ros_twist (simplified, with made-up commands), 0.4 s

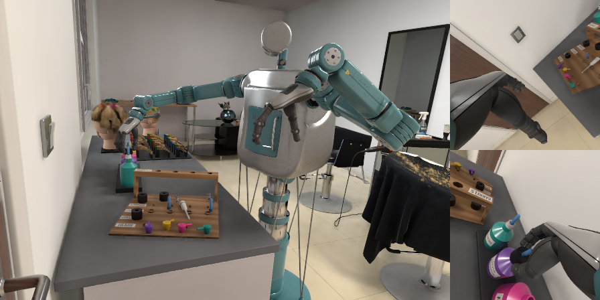R 570 -362 152, -1 -1 -100, 92 39 -1, 44, tips 16 17 124, 24 76 125, 7 77 125. L 438 381 338, 0 0 -100, -97 26 0, 96, tips 15 12 123, 21 -106 124, 4 -106 125. Base. Camera 976 883 476, -58 -78 -24, -81 59 6

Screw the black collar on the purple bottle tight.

right_twist: {linear: {x: 0.001, y: 0.000, z: 0.001}, angular: {x: 0.01, y: -0.02, z: 1.40}}
right_gripper: {position: 0.037}
right_thumb: {thumb_x: 0.000, thumb_y: 0.011, thumb_z: 0.000}
right_index: {index_x: 0.000, index_y: -0.013, index_z: 0.000}
right_middle: {middle_x: 0.000, middle_y: -0.012, middle_z: 0.000}
left_twist: {linear: {x: 0.000, y: 0.000, z: 0.000}, angular: {x: 0.00, y: 0.00, z: 0.00}}
left_gripper: {position: 0.096}
left_thumb: {thumb_x: 0.000, thumb_y: 0.000, thumb_z: 0.000}
left_index: {index_x: 0.000, index_y: 0.000, index_z: 0.000}
left_middle: {middle_x: 0.000, middle_y: 0.000, middle_z: 0.000}
cmd_vel: {linear: {x: 0.000, y: 0.000}, angular: {z: 0.000}}
